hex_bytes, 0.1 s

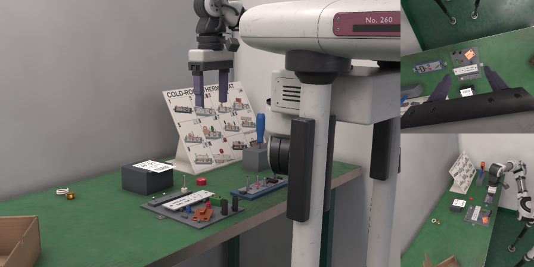R 27 168 1153, 1 100 0, -68 0 -74, 76. Base. Camera 1284, 0 21 98, 100 1 0

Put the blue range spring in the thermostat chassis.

79D8098FC7EB7F67B4AC9800800800
